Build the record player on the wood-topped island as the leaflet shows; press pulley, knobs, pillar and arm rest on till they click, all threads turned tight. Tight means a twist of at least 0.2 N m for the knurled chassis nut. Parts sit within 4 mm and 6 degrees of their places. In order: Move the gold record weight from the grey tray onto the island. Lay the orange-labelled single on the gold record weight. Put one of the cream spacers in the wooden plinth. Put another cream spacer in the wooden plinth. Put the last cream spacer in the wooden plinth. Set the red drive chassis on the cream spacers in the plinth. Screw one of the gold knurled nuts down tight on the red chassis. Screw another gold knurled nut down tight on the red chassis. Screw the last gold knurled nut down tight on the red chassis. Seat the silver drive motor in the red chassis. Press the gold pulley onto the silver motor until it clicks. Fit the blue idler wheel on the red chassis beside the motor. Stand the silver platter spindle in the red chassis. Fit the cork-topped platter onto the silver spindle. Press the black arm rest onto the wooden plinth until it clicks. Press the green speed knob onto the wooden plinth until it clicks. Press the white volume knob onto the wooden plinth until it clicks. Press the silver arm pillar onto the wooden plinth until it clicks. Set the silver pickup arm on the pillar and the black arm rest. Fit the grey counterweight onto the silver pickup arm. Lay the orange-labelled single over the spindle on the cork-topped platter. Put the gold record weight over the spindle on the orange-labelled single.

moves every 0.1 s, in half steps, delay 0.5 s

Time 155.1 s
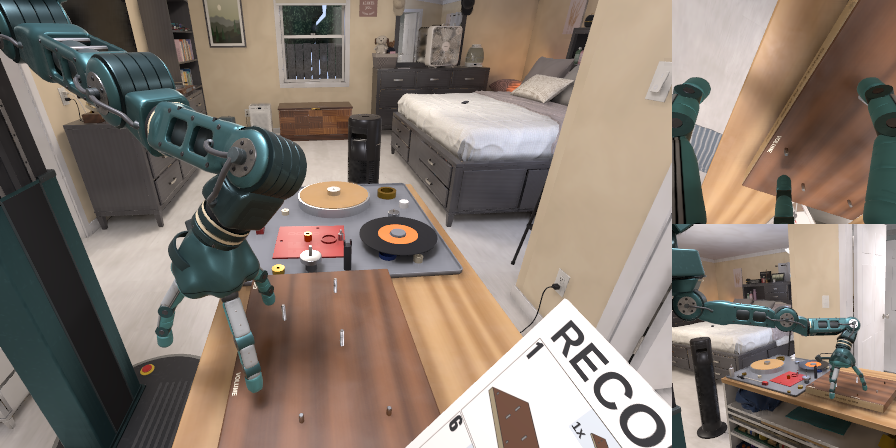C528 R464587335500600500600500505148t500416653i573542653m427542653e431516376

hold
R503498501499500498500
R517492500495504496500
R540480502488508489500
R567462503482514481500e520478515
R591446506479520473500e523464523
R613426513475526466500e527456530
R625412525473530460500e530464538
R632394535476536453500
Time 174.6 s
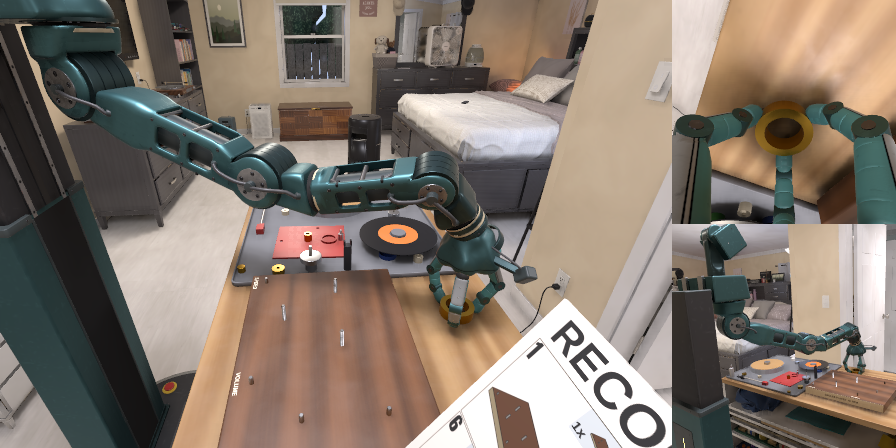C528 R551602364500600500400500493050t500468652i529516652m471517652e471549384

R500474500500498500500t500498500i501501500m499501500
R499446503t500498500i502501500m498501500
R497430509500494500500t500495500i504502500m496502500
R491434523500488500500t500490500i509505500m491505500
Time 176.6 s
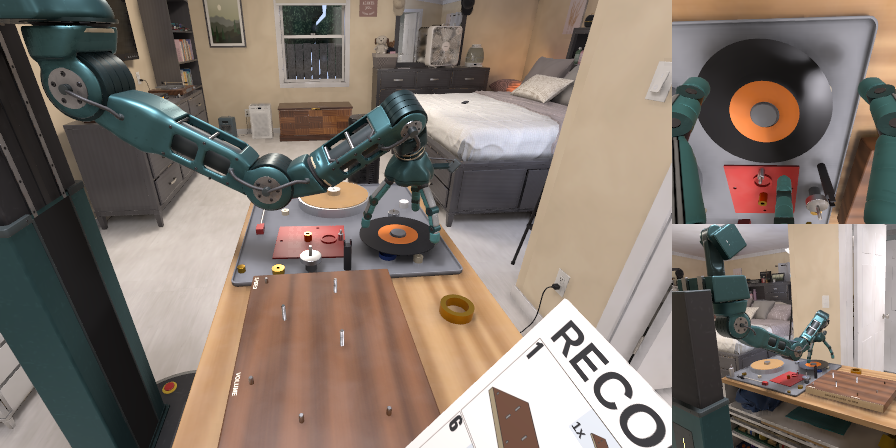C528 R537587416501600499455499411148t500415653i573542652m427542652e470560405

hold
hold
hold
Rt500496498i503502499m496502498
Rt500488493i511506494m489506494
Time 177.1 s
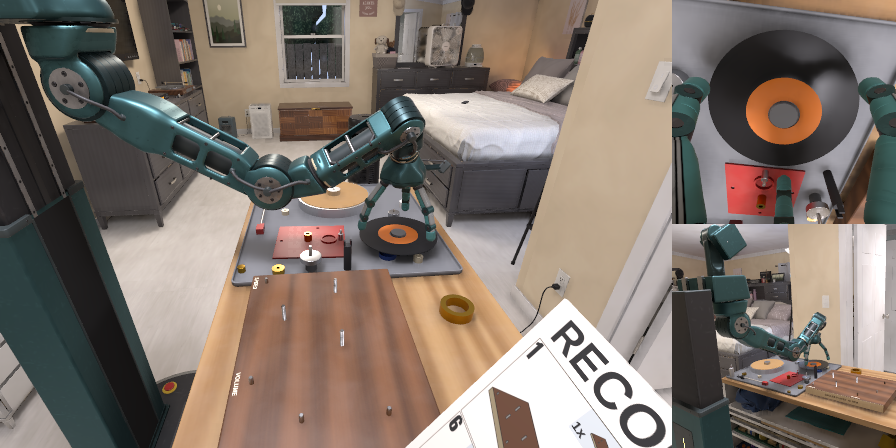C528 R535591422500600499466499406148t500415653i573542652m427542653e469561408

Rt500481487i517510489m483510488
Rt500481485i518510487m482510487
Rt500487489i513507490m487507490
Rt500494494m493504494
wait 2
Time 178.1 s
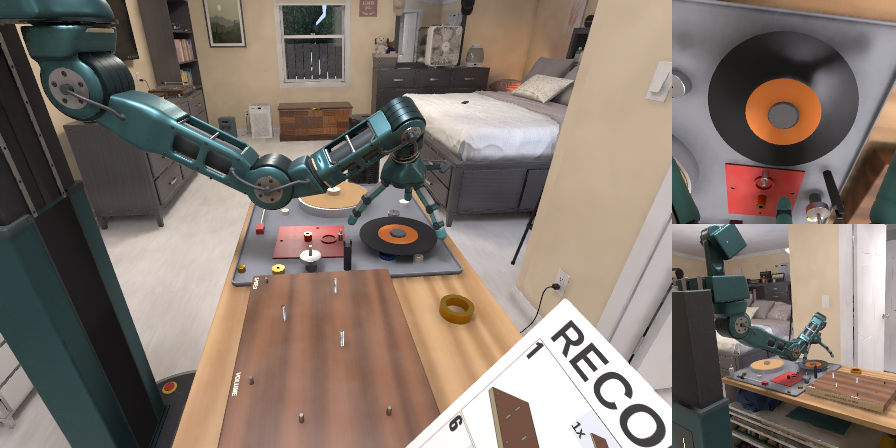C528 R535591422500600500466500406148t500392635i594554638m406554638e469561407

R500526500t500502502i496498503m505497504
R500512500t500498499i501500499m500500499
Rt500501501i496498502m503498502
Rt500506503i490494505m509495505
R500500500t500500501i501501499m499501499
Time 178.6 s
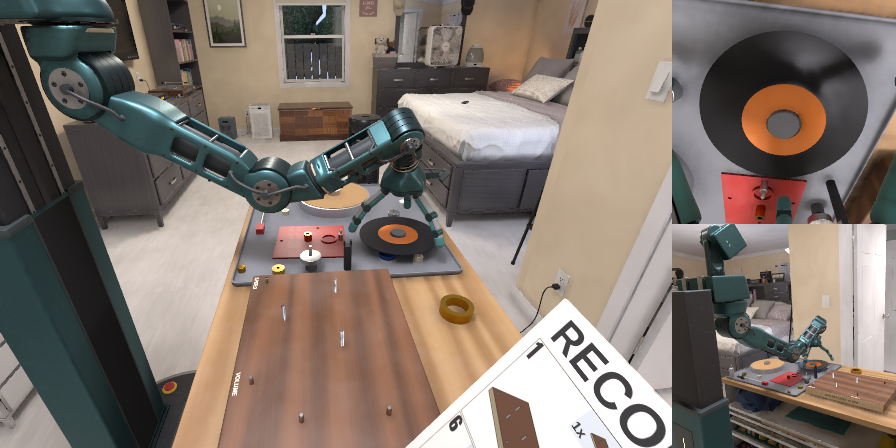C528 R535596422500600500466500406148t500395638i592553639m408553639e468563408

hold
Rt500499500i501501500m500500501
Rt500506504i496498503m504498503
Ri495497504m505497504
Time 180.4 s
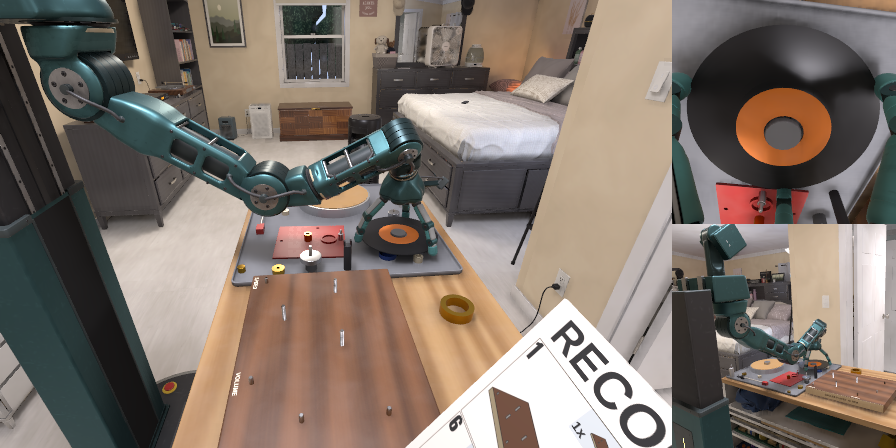C528 R535600422500600499466499406148t500405646i581547647m420546647e467565408

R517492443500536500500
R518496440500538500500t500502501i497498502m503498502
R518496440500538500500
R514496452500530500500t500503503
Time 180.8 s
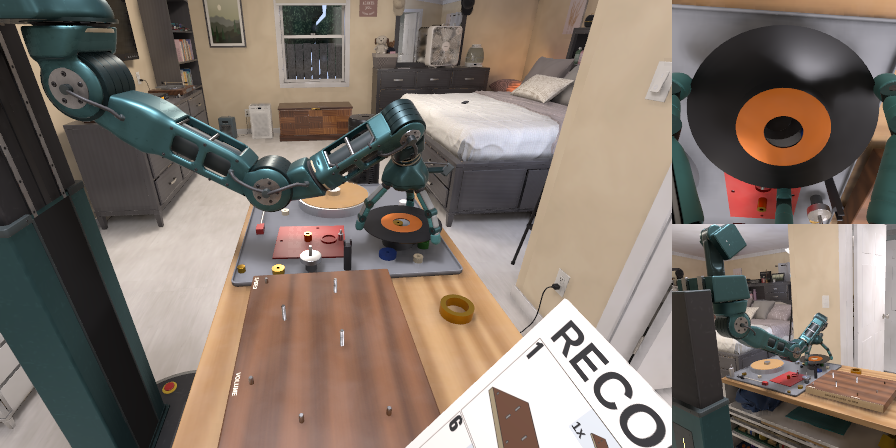C528 R536591420500600500462500408148t500405646i581547647m420546647e469561406

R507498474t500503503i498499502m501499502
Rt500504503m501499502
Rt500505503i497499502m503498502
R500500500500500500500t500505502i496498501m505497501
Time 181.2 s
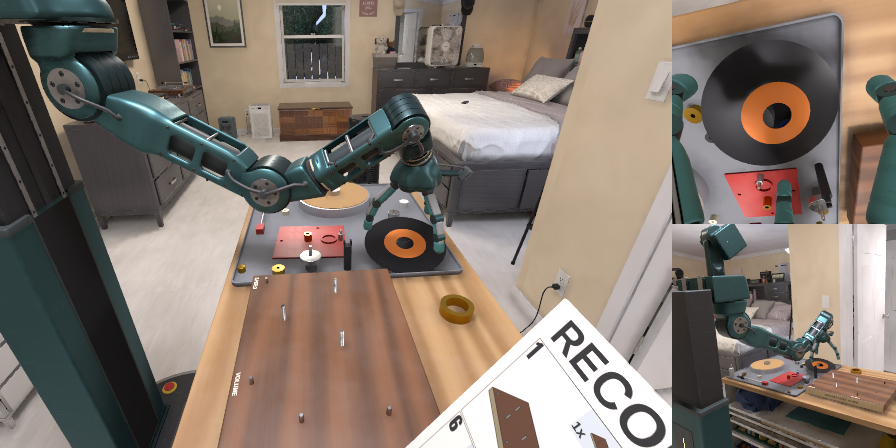C528 R539588408500600500439500421148t500408647i577545649m423544649e469560401

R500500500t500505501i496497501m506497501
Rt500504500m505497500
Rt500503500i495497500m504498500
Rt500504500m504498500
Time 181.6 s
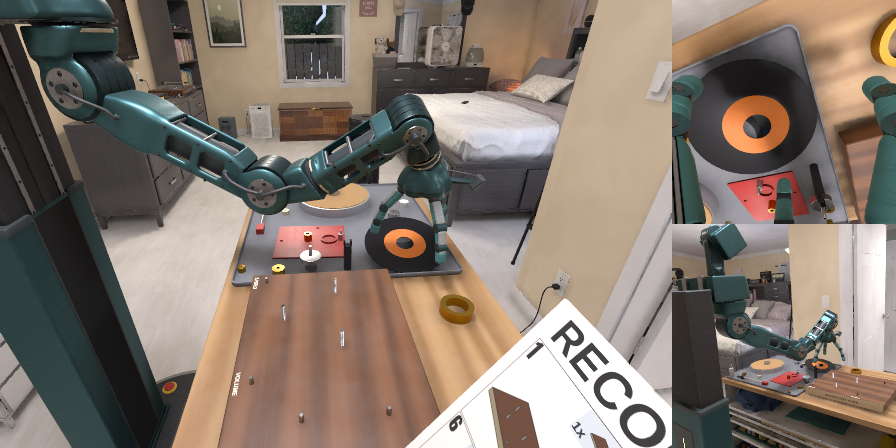C528 R541587401500600501429500430148t500411650i575544651m425544651e470559398

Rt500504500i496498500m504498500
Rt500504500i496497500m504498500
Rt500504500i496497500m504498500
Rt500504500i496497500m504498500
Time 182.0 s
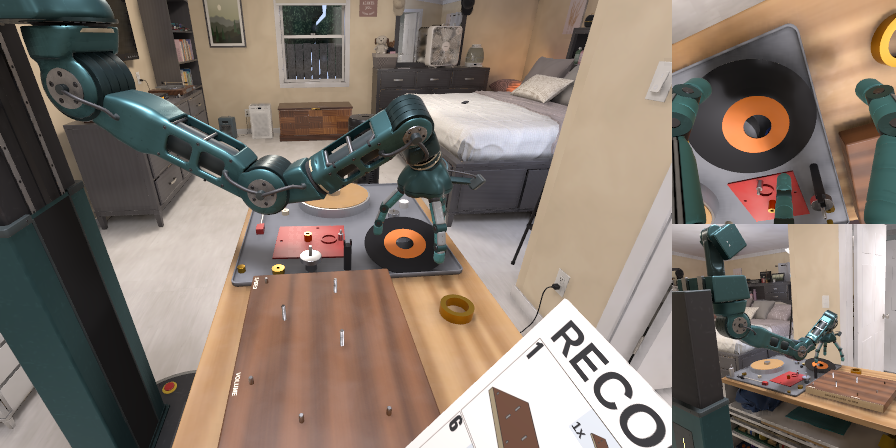C528 R541587401500600501429500430146t500418652i571541652m431540653e470559398

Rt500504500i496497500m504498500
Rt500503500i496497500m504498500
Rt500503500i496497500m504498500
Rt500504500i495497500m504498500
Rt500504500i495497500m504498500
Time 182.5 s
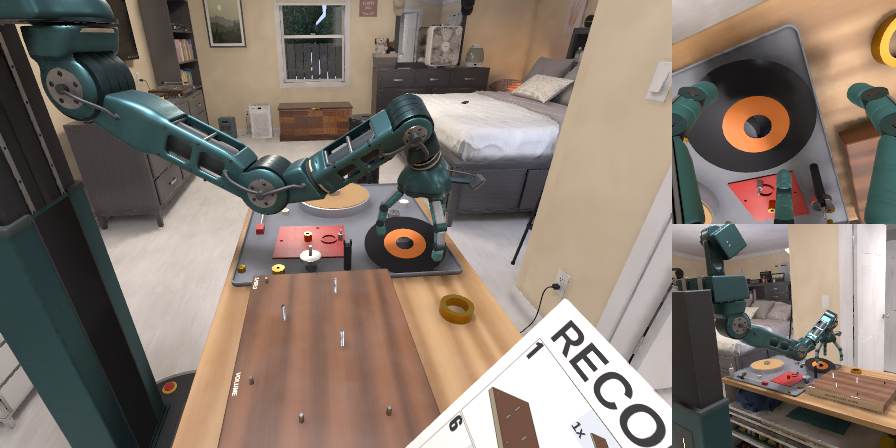C528 R541587402500600501429500430132t500424652i564537652m437536653e470559398

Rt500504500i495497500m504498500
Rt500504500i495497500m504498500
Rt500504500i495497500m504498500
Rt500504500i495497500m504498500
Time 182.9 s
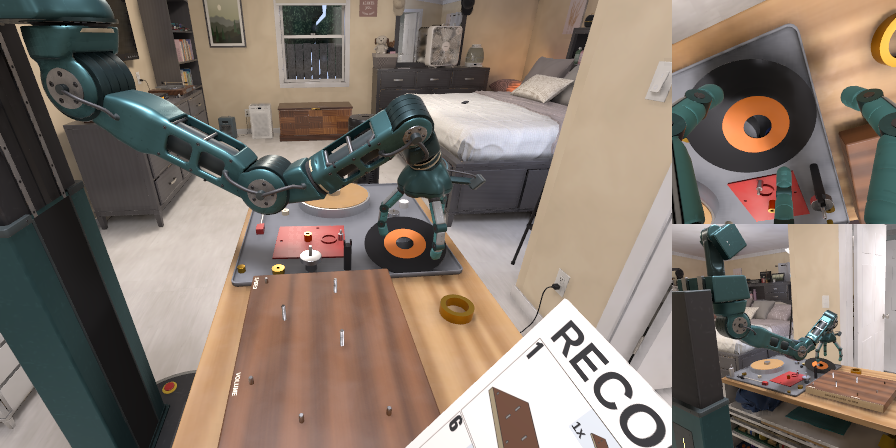C528 R541587402500600501429500430121t500429652i559534652m442534653e470559398

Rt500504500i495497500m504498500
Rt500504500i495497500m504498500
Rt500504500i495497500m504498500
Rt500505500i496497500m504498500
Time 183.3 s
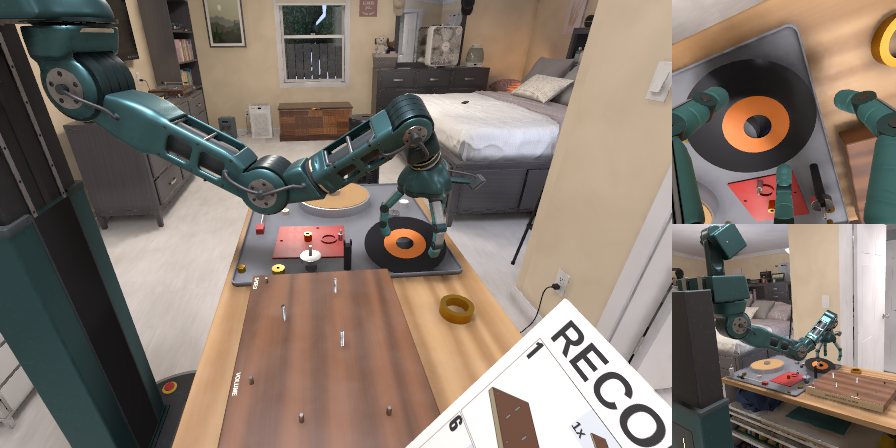C528 R541587402500600501429500430110t500434652i553531652m446531653e470559398

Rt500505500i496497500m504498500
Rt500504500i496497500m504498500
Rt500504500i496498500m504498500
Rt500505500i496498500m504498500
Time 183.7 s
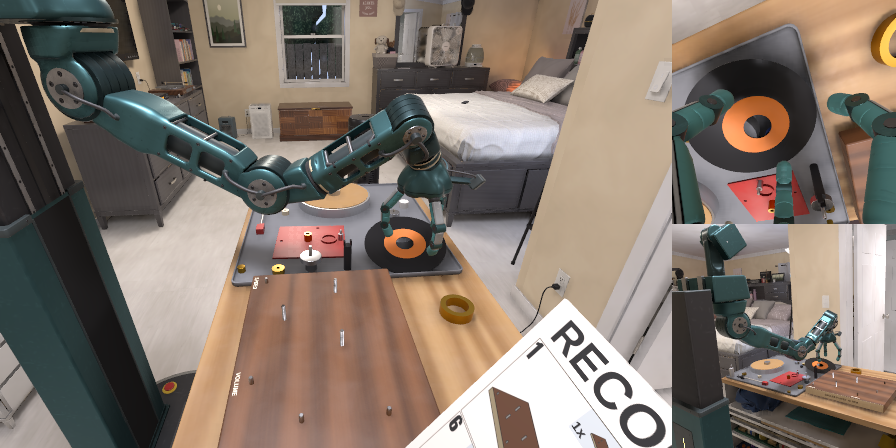C528 R541587402500600501429500430100t500438652i548528652m450529653e470559398

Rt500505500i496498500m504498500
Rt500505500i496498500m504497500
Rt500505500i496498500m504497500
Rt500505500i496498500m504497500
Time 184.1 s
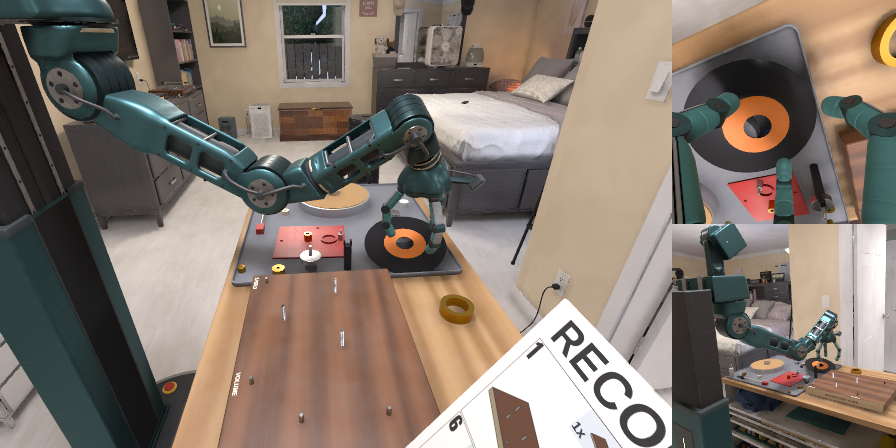C528 R541587402500600501429500430088t500444652i542524652m455526653e470559398

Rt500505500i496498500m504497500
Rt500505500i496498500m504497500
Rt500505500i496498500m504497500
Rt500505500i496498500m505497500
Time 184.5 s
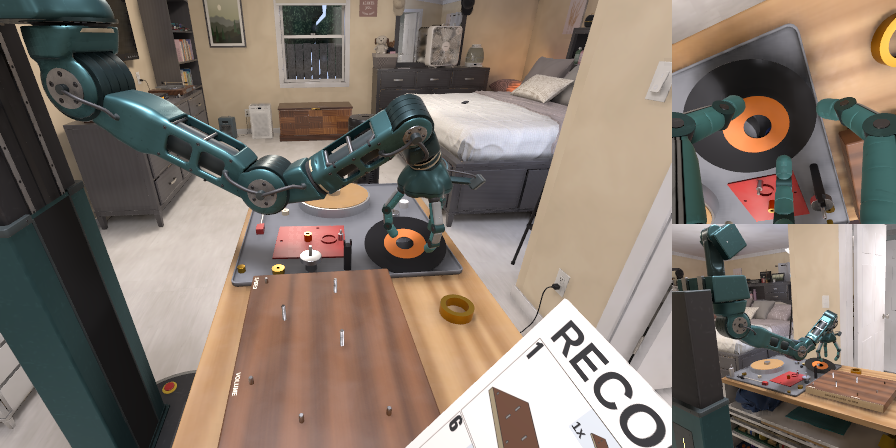C528 R541587402500600501429500430078t500450652i538522652m459524653e470559398

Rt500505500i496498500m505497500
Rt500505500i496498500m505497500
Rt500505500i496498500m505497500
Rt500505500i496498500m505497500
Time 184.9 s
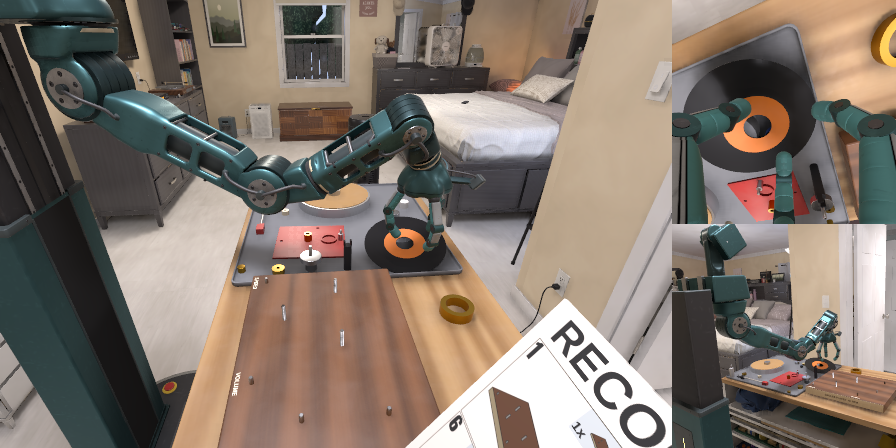C528 R541587402500600501429500430067t500456652i534519652m464521653e470559398

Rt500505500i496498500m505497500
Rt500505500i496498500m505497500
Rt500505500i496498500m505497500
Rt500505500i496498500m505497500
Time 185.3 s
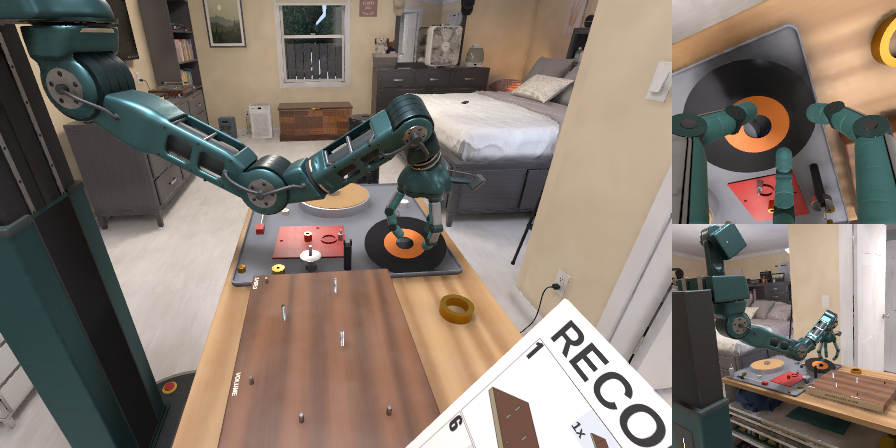C528 R541587402500600501429500430055t500462652i529517652m470518653e470559398

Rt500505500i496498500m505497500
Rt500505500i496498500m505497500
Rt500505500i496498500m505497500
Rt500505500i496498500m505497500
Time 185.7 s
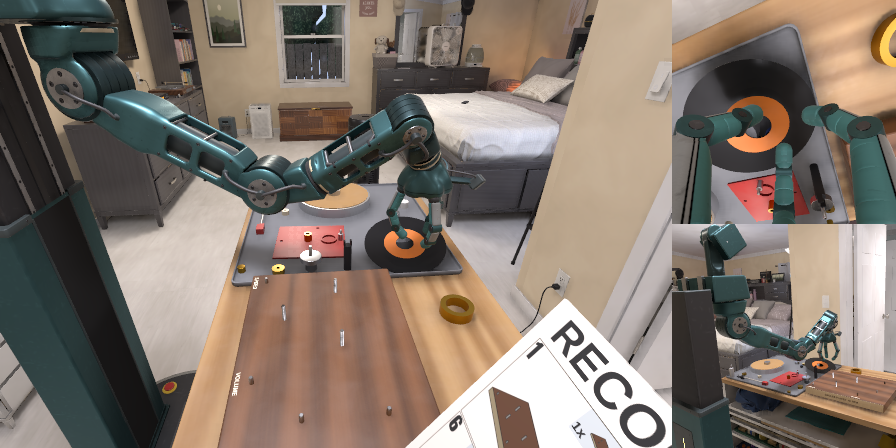C528 R541587402500600501429500430043t500468652i525514652m475514653e470559398

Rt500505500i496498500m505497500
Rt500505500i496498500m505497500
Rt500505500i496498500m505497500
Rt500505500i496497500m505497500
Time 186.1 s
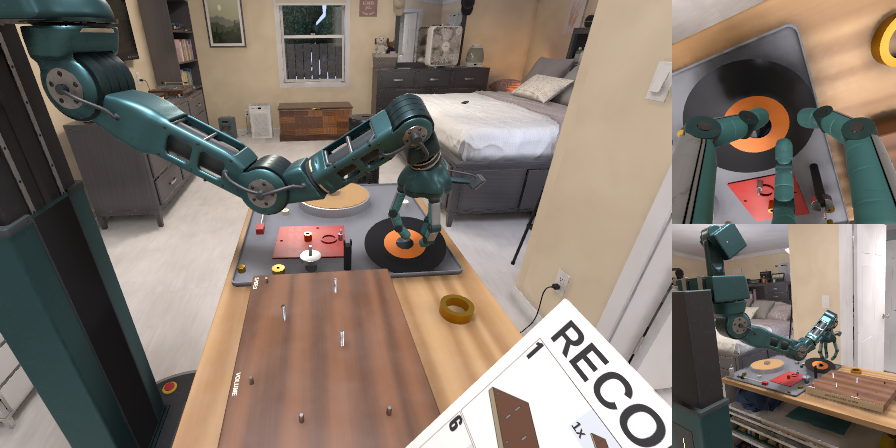C528 R541587402500600501429500430031t500475652i520512652m481511653e470559398

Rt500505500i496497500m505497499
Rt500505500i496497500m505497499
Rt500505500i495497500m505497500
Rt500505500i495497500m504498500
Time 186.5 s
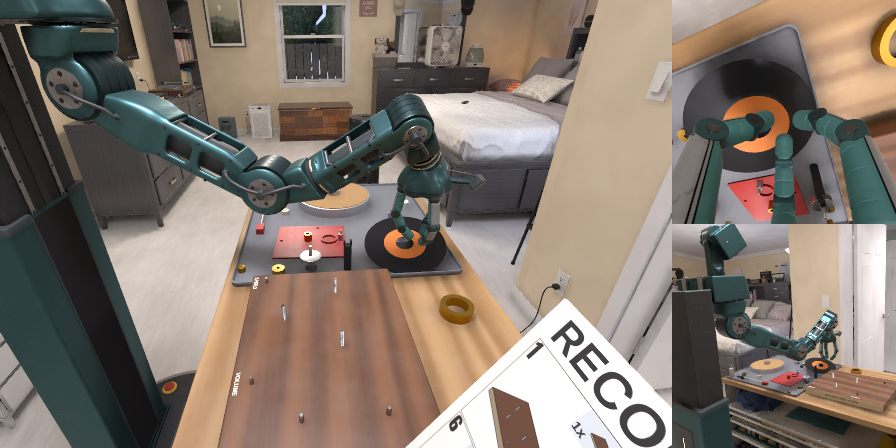C528 R541587402500600501429500430019t500481652i516509652m487508653e470559398

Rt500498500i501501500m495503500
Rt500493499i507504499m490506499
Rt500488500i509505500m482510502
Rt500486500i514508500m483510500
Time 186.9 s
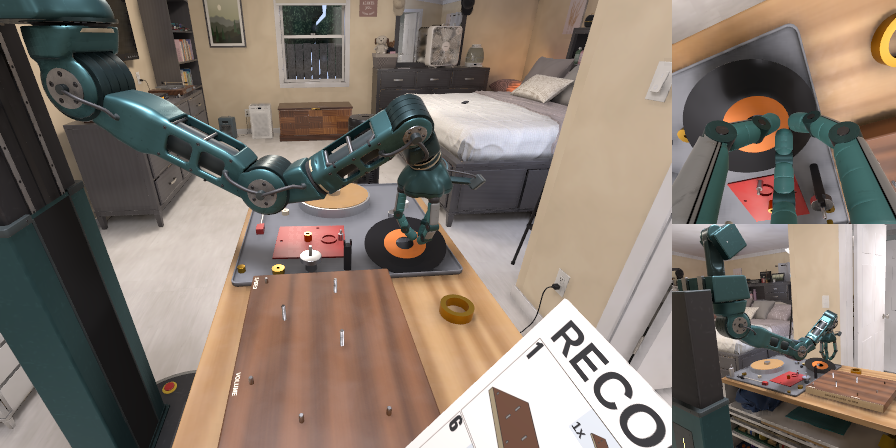C528 R541587402500600501429500430007t500487652i511507653m492504652e470559398

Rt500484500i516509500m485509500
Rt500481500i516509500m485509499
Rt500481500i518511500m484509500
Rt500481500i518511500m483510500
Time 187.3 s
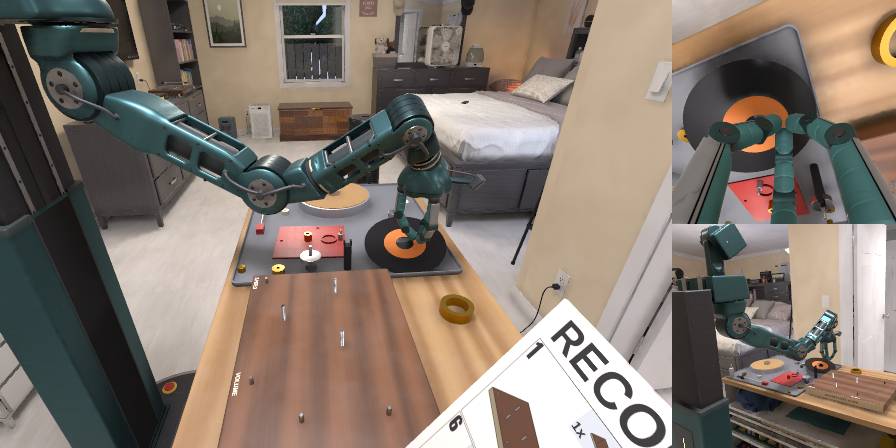C528 R541587402500600501429500430004t500489653i509505653m492504653e470559398

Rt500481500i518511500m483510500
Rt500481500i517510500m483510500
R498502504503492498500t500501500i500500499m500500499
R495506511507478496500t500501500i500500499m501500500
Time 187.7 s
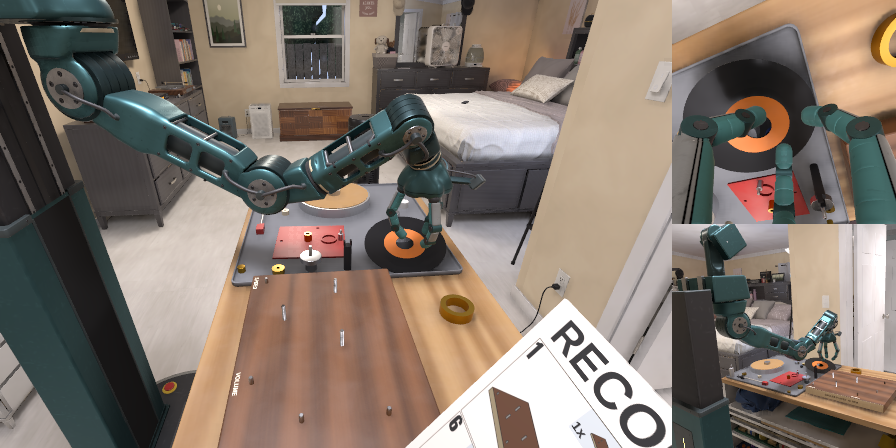C528 R541587402500600501429500430048t500468652i527516652m472516653e470559398

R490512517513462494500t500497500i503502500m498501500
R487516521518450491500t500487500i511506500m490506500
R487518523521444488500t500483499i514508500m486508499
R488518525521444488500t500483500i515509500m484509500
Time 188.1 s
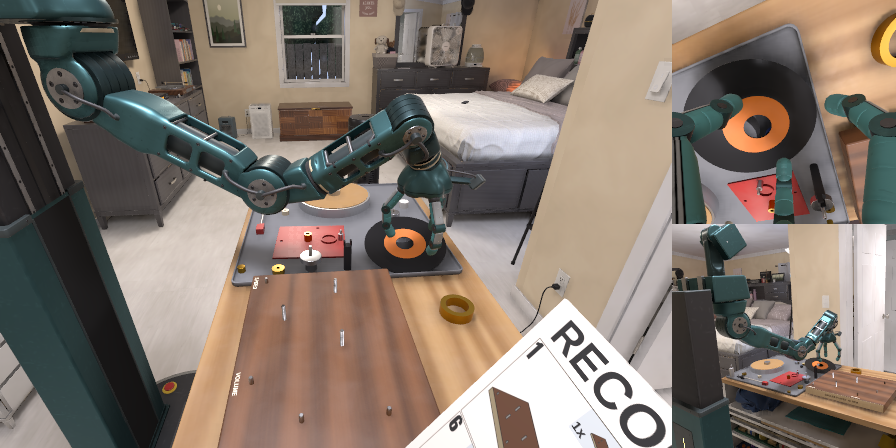C528 R541587402500600501429500430090t500447653i546526653m454527653e470559398

R490516521519452492500t500482500i516509500m484509500
R492512517513464494500t500485498i516509497m484509497
R495506511508478497500t500485494i515509493m485509493
Rt500484491i515509490m485509490
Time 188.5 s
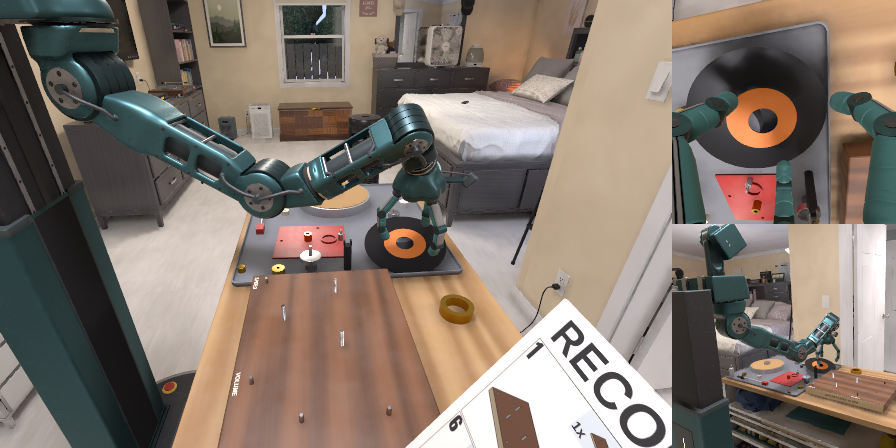C528 R539589405504600509448509415104t500439653i552530653m448530653e468560396

R500500500t500484490i513507490m487507490
Rt500489493
hold
Rt500499499
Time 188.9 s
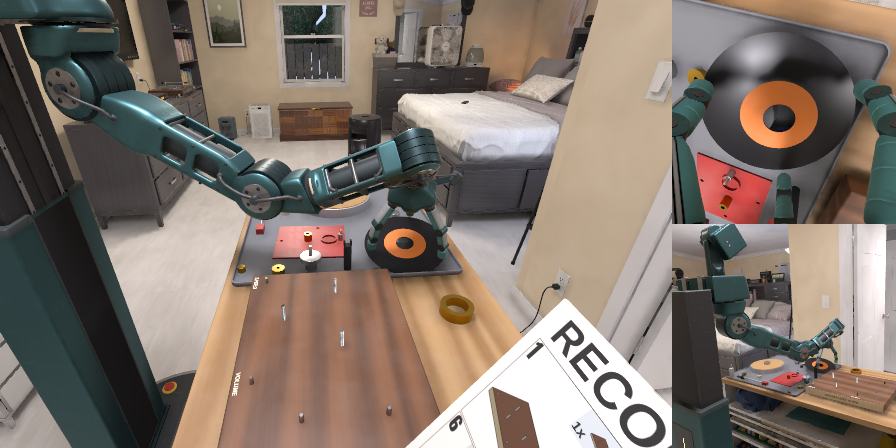C528 R537593410505597523480523405148t500417652i572542652m428541653e469559394

hold
R498504501
R501514504502500499500
R500526507
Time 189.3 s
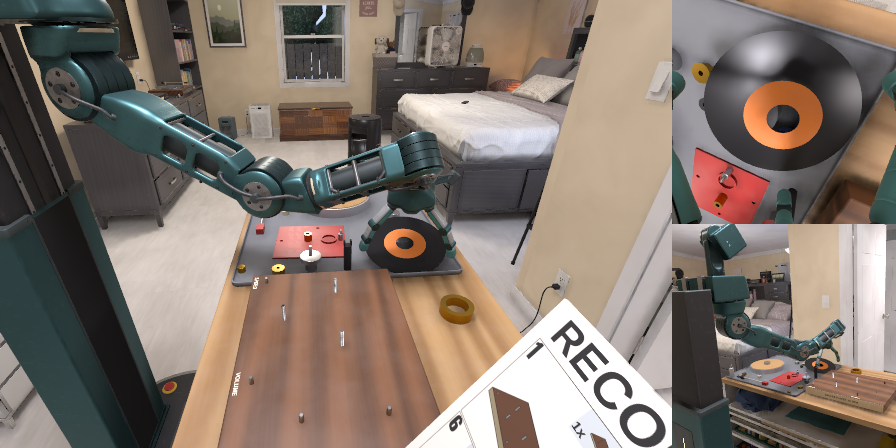C528 R537593410505597524484525404148t500398642i587550642m413550642e469558393

R501530509
R500526507499500498500
R501518504
R499510503
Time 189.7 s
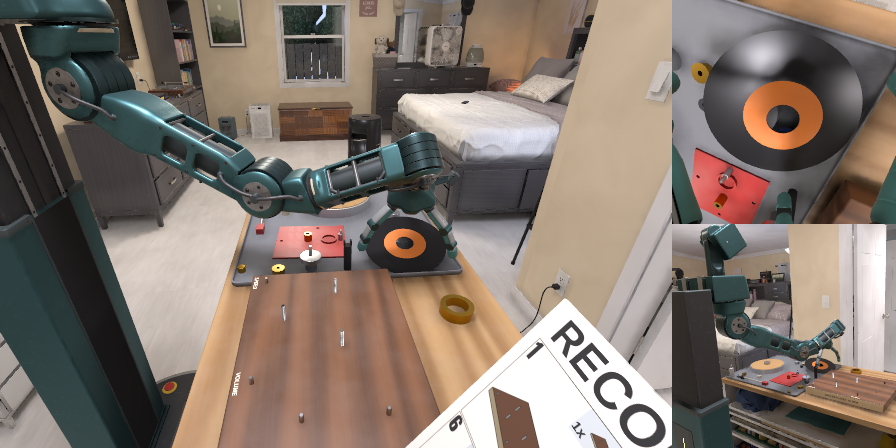C528 R537593410505597524484525404148t500397641i588551641m412551641e469558393

hold
hold
Rt500503502i499500501m501500501
Rt500507505i496498504m504498504
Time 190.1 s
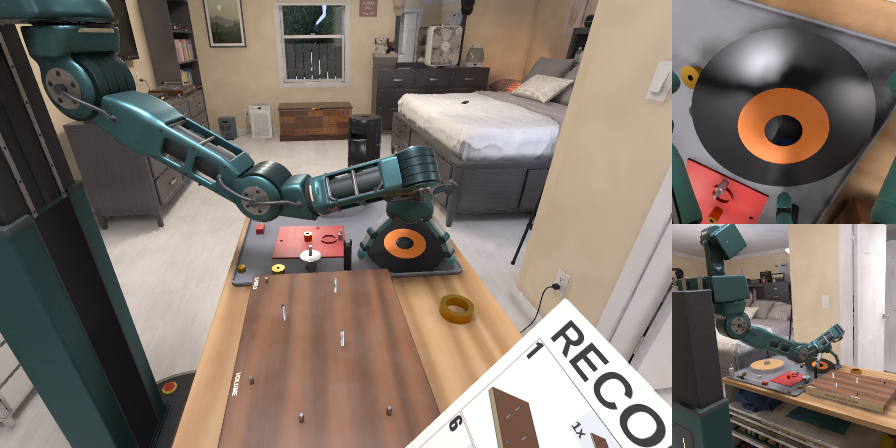C528 R537599412505597524484525405148t500397641i588551641m412551641e468561394

hold
Rt500505503i495497504m505497504
Rt500504502i494497504m506497504
Rt500503502i494497504m506497504
hold
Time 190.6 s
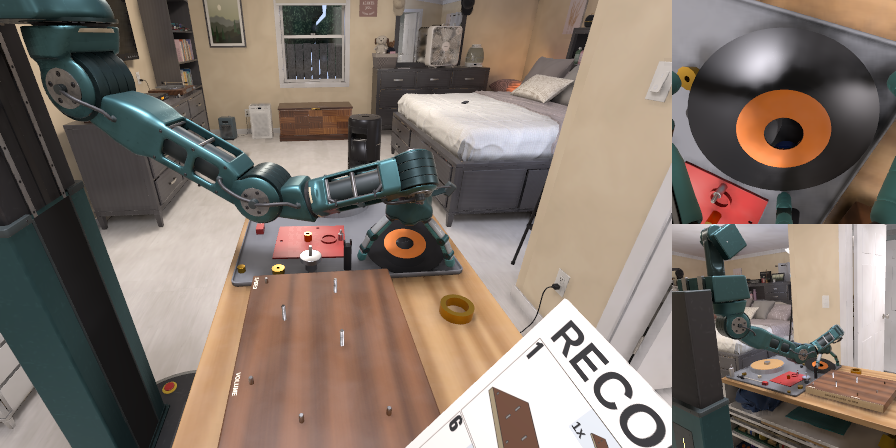C528 R537600412506597524484525404148t500399642i588551641m412551641e468561395

Rt500498499i500500501m501500500
Rt500501500i496498502m504497502
R501492502497502502500
R500480500492506503500t500503501i494497502m506497503
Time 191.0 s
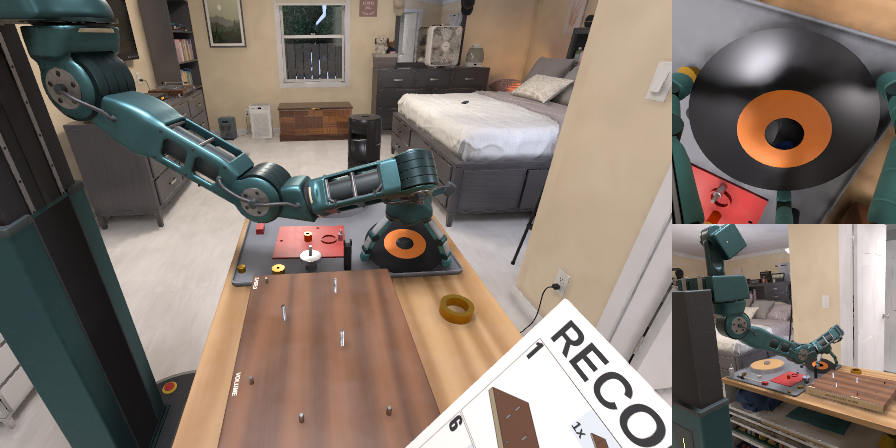C528 R537600412506597524484525404148t500405646i583548645m417548645e468561395

R502470499483510504500
R502468499474514508500t500503502i496498502
R504466502471516507500
R504470502473514506500
R503480501482510505500
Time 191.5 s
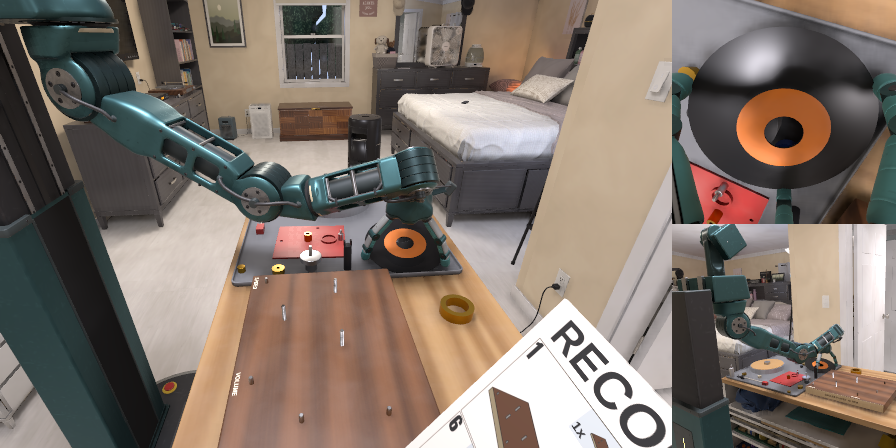C528 R537599412505597523483523404148t500406646i580546647m419547647e468561395

hold
R499498498
hold
hold
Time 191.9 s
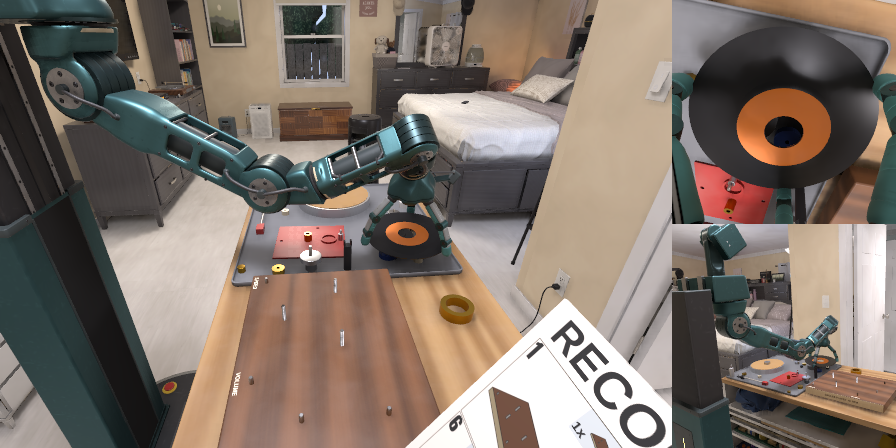C528 R537593412502600508474508404148t500406647i580546647m419547647e470559399

R503498491500506500500
R507496478500516500500
R512492463500526500500
R514490452500534500500
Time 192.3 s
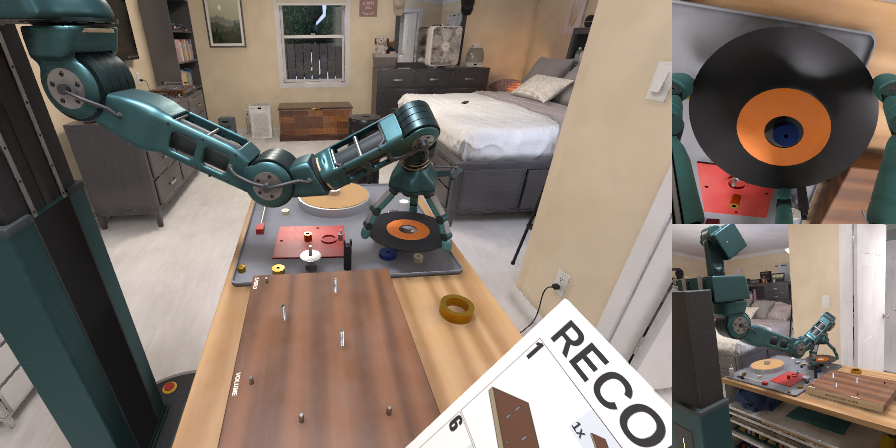C528 R538590411500600500470500405148t500406647i580546647m419547647e471557401

R515490447500538500500
R515494447499540498500
R516494448499540498500
R518496447500540500500
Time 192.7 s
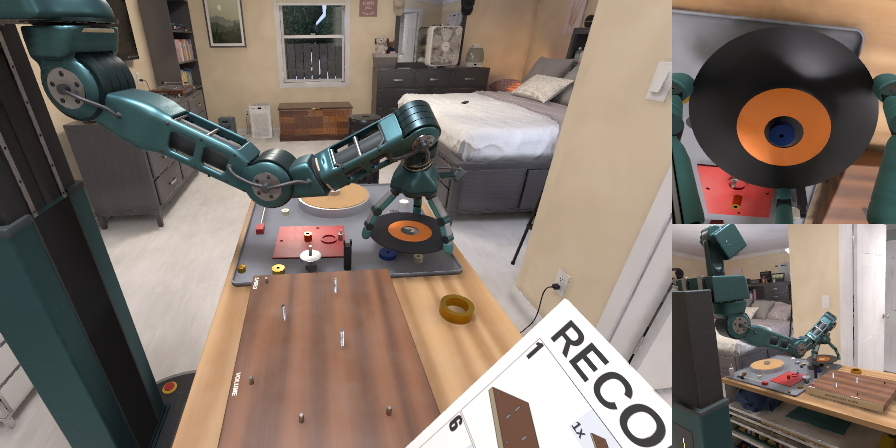C528 R538590408500600500463500407148t500406647i580546647m419547647e471557400

R516496446500538500500
R516498446499538498500
R515498447499538498500
R516500448499540498500
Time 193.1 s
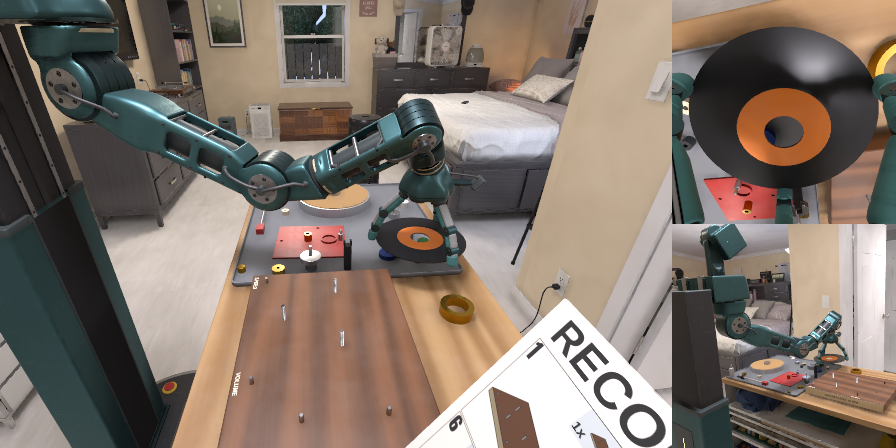C528 R541588398500600500439500421148t500406647i580546647m419547647e471556396

R516502448500540500500
R516504446500538500500
R516504446499538498500
R518506447499538498500
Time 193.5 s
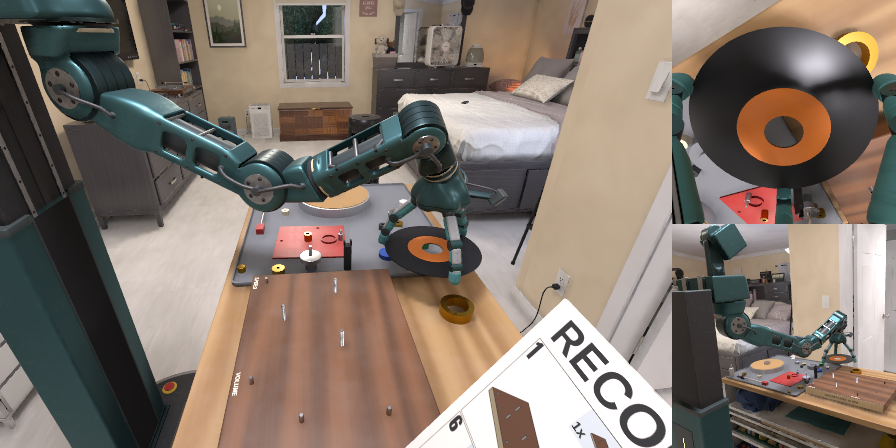C528 R545588386500600500420500441148t500406647i580546647m419547647e471554391

R514514452499536498500
R512522461499530498500
R508534473498520501500
R506538484498512501500
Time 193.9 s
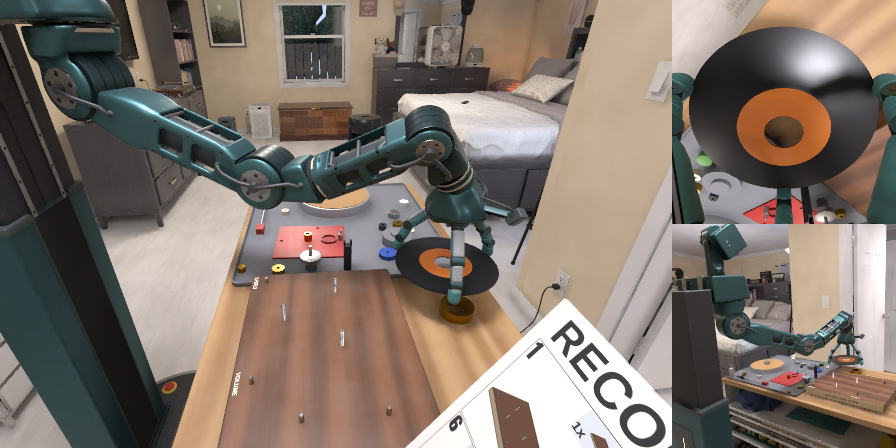C528 R547588377500600501407500462148t500406647i580546647m419547647e471551387

R503532493
R501518497499502498500t500502501i495497503m504496503
hold
hold
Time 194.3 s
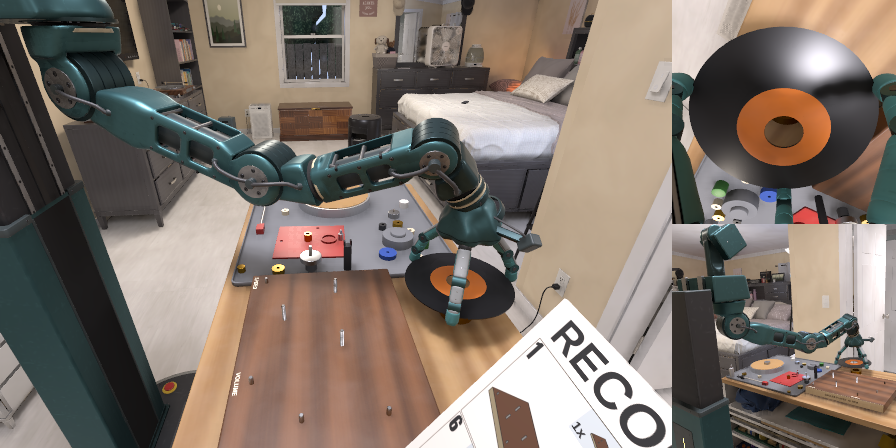C528 R550592366500600500401500488148t500406647i580546647m419547647e471548385

hold
R500500500i496497502m504496503
R500504500m504496503
R500508500m504496502
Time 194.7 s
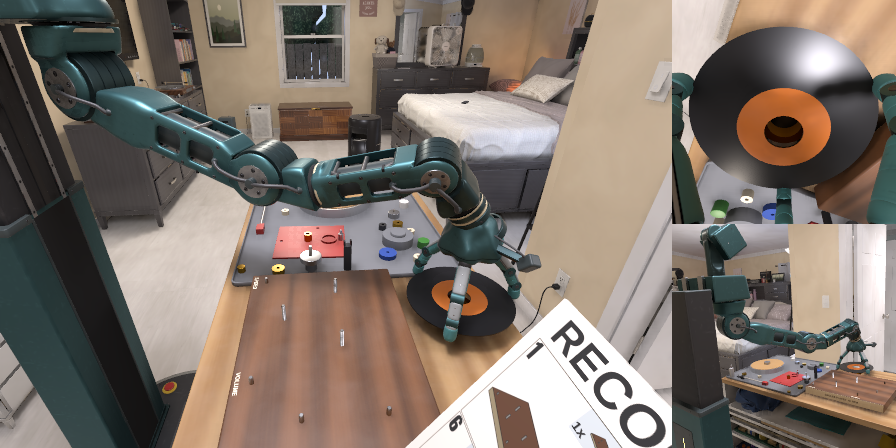C528 R551598365500600500400500492148t500406647i580546648m419547647e471548384

R500510500501500502500m504496502
R500510500m504496502
R500510500m504496502
R498512501m504496502
R500510500m504496502
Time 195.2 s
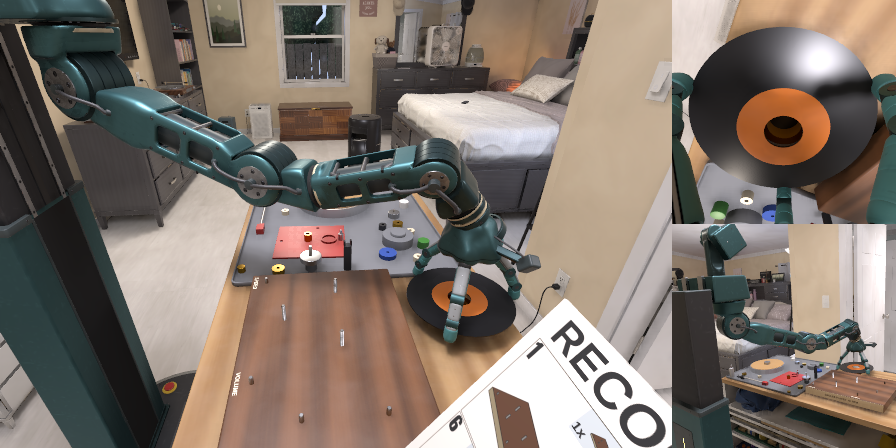C528 R551598365500600500400500492148t500406647i580546648m419547648e471549384

R500506500m504496502
Ri496497502m504496503
Rt499503501i496497502m504496503
Rt499503501i496497502m504496503
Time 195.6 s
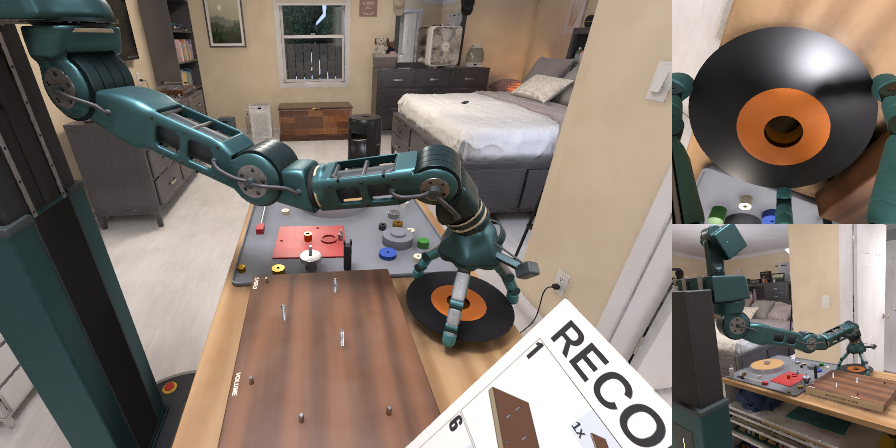C528 R551600365499600500400499492148t500406647i580546648m419547647e471548384

Rt499503501i496497502m504496502
Rt500501501i498499501m502498501
R500502500501502502500t500500501i500500501m500500499
Rt500499499i501500499m499501499
R500500500500500500500t500499499i501501499m498501499
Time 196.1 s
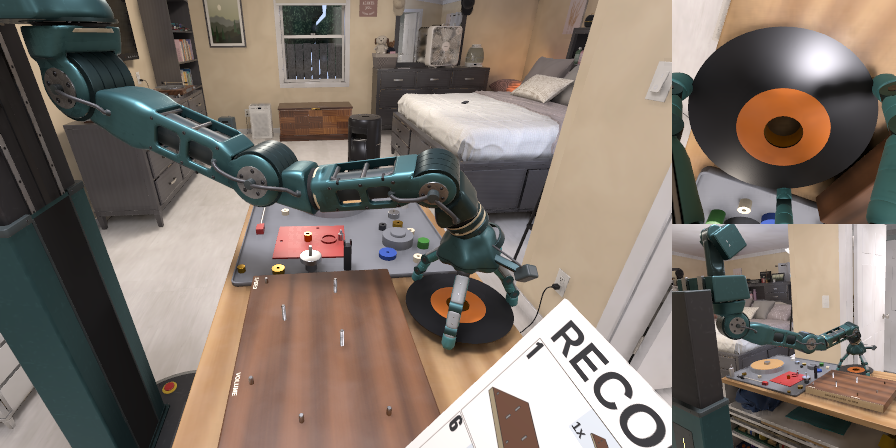C528 R551601365500600500400500492148t500406647i580546648m419547647e471549384

R500492500t500498498i502501498m498501499
R500478500499498498500t500497498i503502498m497501498
R500468500t500493494i507504494m493504494
R498470501t500494495
R498478501
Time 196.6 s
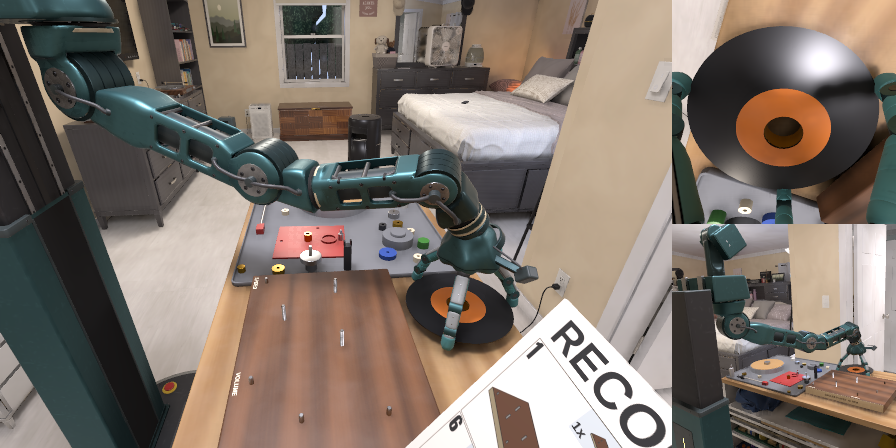C528 R551602365499600501400499493148t500404646i581547647m418547646e471548384

R500490500
hold
hold
hold
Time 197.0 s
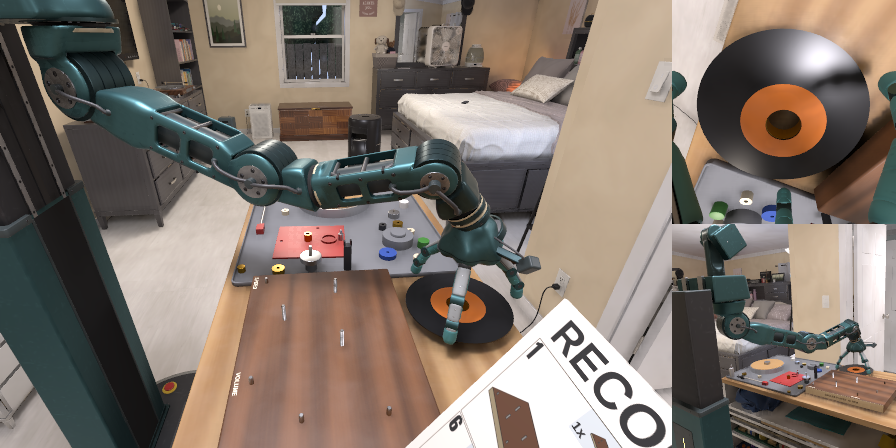C528 R551597365500600500400500492148t500399642i586549643m414550643e471548384

R496482512500498500500t500506505i495497504m505497504
R493466529500494500500t500512509i490494508m510494508
R487466557500488500500t500512509i490494508m510494508
R481478583500482500500t500511507i490494508m511494508
R478490607500476500500t500509505i490494506m510494506
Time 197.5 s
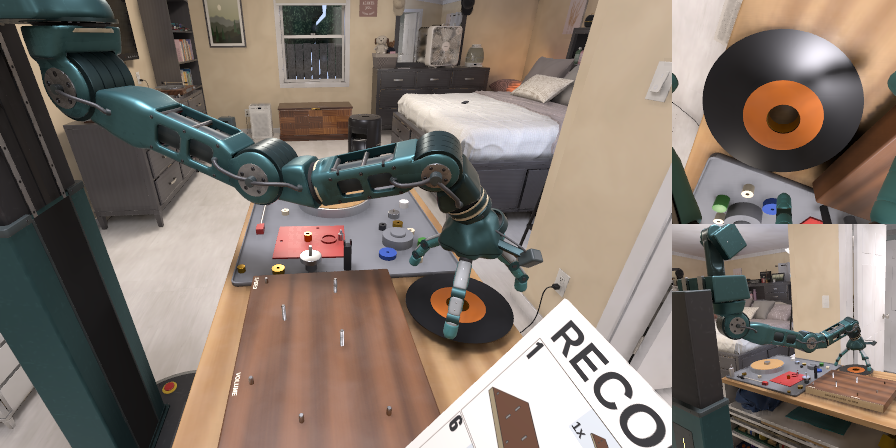C528 R551595365500600500400500492148t500397640i589551640m411552640e472548384

R475498618500472500500t500508503i490494504m510494504
R475506610501474502500t500507502i490494502m510494502
R478514597501478502500t500506501i490494501m509495501
R485520570501484502500t500505500i490494500m510494500
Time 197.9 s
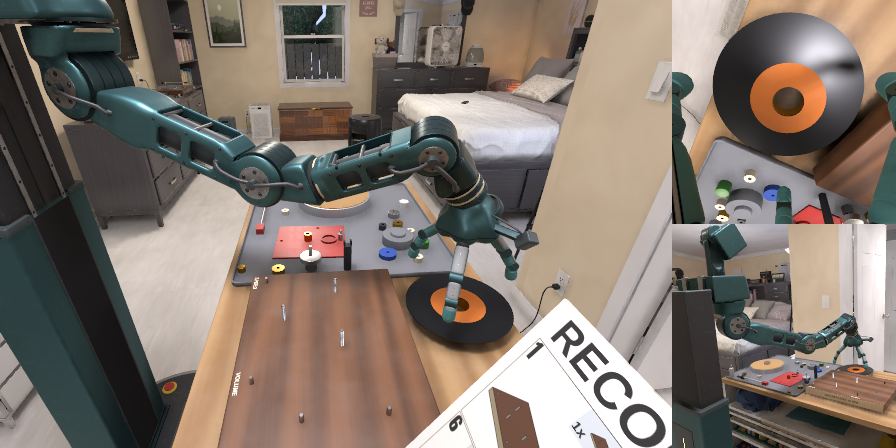C528 R550591368500600500401500489148t500405646i583548645m416548645e471550387

R490524546501488502500t500506500i490494500m511494500
R495516521t500509500i490495500m510494500
R497508507t500509500i490494500m511494500
Rt500509500i490494500m511494500
